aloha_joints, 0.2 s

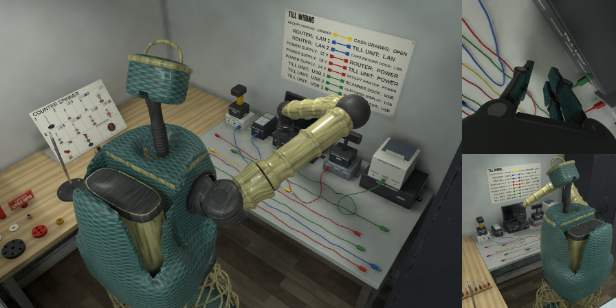R joints 114 27 48 102 -75 -55 36, 751 -83 94, 4 2 -100, 46 -89 0, 30. Torso joints 678. Base. Camera -583 -715 1314, 62 44 -65, 56 -83 -3
[1.982, 0.473, 0.842, 1.778, -1.304, -0.961, 0.621, 0.27, 0.678, 0.000, 0.000, 0.000]

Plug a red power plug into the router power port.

[1.954, 0.400, 0.886, 1.753, -1.305, -0.964, 0.563, 0.29, 0.679, 0.000, 0.000, 0.000]
